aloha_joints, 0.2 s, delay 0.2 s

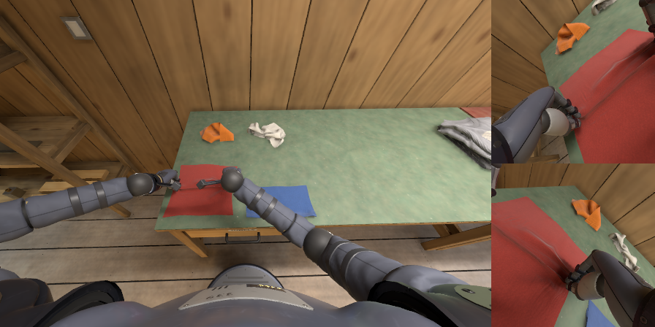R joints 25 0 -54 89 -6 -79 46, 499 73 819, 0 0 -100, 99 15 0, 0, tips 15 41 124, 21 48 125, 2 49 126, -13 47 121, -28 49 109. L joints 51 67 -87 109 25 -43 67, 486 304 821, 0 0 -100, -100 8 0, 0, tips 15 -39 125, 22 -52 126, 3 -49 125, -13 -47 122, -28 -49 109. Torso joints 748. Base. Head 0 52. Camera 125 0 1452, 62 0 -79, 0 -100 0
[0.894, 1.168, -1.524, 1.907, 0.441, -0.745, 1.167, 0.00, 0.015, -0.039, 0.125, 0.022, -0.052, 0.126, 0.003, -0.049, 0.125, -0.013, -0.047, 0.122, -0.028, -0.049, 0.109, 0.444, -0.005, -0.934, 1.559, -0.107, -1.373, 0.811, 0.00, 0.015, 0.041, 0.124, 0.021, 0.048, 0.125, 0.002, 0.049, 0.126, -0.013, 0.047, 0.121, -0.028, 0.049, 0.109, 0.748, 0.000, 0.000, 0.000, 0.000, 0.907]

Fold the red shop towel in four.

[0.999, 1.220, -1.545, 1.986, 0.545, -0.798, 1.114, 0.00, 0.020, -0.077, 0.106, 0.019, -0.032, 0.116, 0.005, -0.040, 0.120, -0.013, -0.047, 0.122, -0.028, -0.049, 0.109, 0.478, -0.020, -0.909, 1.638, -0.083, -1.483, 0.777, 0.00, 0.020, 0.075, 0.106, 0.019, 0.029, 0.116, 0.005, 0.040, 0.120, -0.013, 0.047, 0.121, -0.028, 0.048, 0.109, 0.748, 0.000, 0.000, 0.000, 0.000, 0.907]
